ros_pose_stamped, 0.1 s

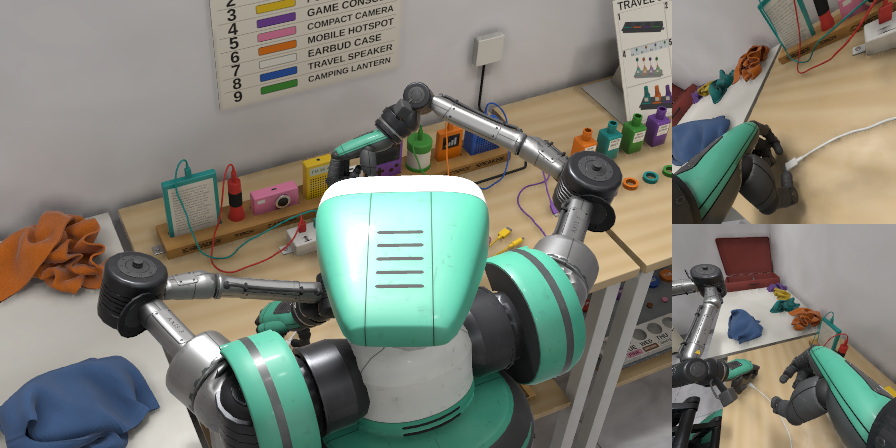R 482 -108 234, -50 35 -79, 57 82 0, 11, tips 15 28 124, 15 66 125, 7 43 74, -10 40 66, -21 39 60. L 393 56 14, -1 0 -100, -77 -64 0, 15, tips 17 -26 106, 17 -68 108, 7 -43 74, -10 -40 66, -22 -39 59. Base. Camera -658 431 1324, 67 -31 -67, -41 -91 1
right_pose: {position: {x: 0.4820, y: -0.1085, z: 0.2344}, orientation: {x: -0.285, y: -0.902, z: -0.096, w: 0.310}}
right_gripper: {position: 0.0114}
right_thumb: {thumb_x: 0.0151, thumb_y: 0.0280, thumb_z: 0.1243}
right_index: {index_x: 0.0154, index_y: 0.0656, index_z: 0.1254}
right_middle: {middle_x: 0.0066, middle_y: 0.0433, middle_z: 0.0737}
right_ring: {ring_x: -0.0097, ring_y: 0.0401, ring_z: 0.0660}
right_little: {little_x: -0.0211, little_y: 0.0391, little_z: 0.0598}
left_pose: {position: {x: 0.3931, y: 0.0563, z: 0.0140}, orientation: {x: -0.906, y: 0.424, z: 0.003, w: 0.000}}
left_gripper: {position: 0.0150}
left_thumb: {thumb_x: 0.0168, thumb_y: -0.0258, thumb_z: 0.1064}
left_index: {index_x: 0.0172, index_y: -0.0682, index_z: 0.1077}
left_middle: {middle_x: 0.0065, middle_y: -0.0435, middle_z: 0.0739}
left_ring: {ring_x: -0.0101, ring_y: -0.0403, ring_z: 0.0658}
left_little: {little_x: -0.0216, little_y: -0.0392, little_z: 0.0593}
base: {forward: 0.0000, left: 0.0000, turn_left: 0.000}

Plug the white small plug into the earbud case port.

right_pose: {position: {x: 0.4820, y: -0.1085, z: 0.2345}, orientation: {x: -0.285, y: -0.902, z: -0.096, w: 0.310}}
right_gripper: {position: 0.0116}
right_thumb: {thumb_x: 0.0151, thumb_y: 0.0281, thumb_z: 0.1243}
right_index: {index_x: 0.0153, index_y: 0.0653, index_z: 0.1254}
right_middle: {middle_x: 0.0061, middle_y: 0.0434, middle_z: 0.0736}
right_ring: {ring_x: -0.0098, ring_y: 0.0401, ring_z: 0.0661}
right_little: {little_x: -0.0209, little_y: 0.0387, little_z: 0.0601}
left_pose: {position: {x: 0.3932, y: 0.0562, z: -0.0007}, orientation: {x: -0.906, y: 0.424, z: 0.003, w: 0.000}}
left_thumb: {thumb_x: 0.0166, thumb_y: -0.0258, thumb_z: 0.1063}
left_index: {index_x: 0.0171, index_y: -0.0680, index_z: 0.1070}
left_middle: {middle_x: 0.0065, middle_y: -0.0436, middle_z: 0.0736}
left_ring: {ring_x: -0.0102, ring_y: -0.0401, ring_z: 0.0655}
left_little: {little_x: -0.0214, little_y: -0.0392, little_z: 0.0593}
base: {forward: 0.0000, left: 0.0002, turn_left: 0.000}
